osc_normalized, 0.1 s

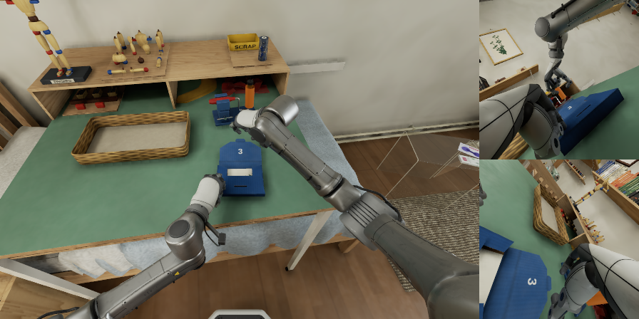R 720 -24 99, 34 -7 -94, 48 87 11, 24, tips 15 23 122, 17 79 123, 7 47 80, -11 43 71. L 536 57 41, 64 -20 -74, -71 21 -67, 0, tips 22 -48 87, 20 -46 132, 6 -47 80, -11 -43 72. Base. Head 0 49. Camera 131 0 641, 66 0 -75, 0 -100 0

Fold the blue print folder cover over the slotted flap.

[0.006, -0.009, -0.008, 0.034, 0.082, -0.061, 0.52, 0.000, 0.000, 0.000, 0.000, 0.000, 0.000, 0.000, 0.000, 0.000, 0.000, 0.000, 0.000, 0.000, 0.000, 0.000, 0.000, 0.000, 0.000, 1.00, 0.000, 0.000, 0.000, 0.000, 0.000, 0.000, 0.000, 0.000, 0.000, 0.000, 0.000, 0.000, 0.000, 0.000, 0.000, 0.000, 0.000]
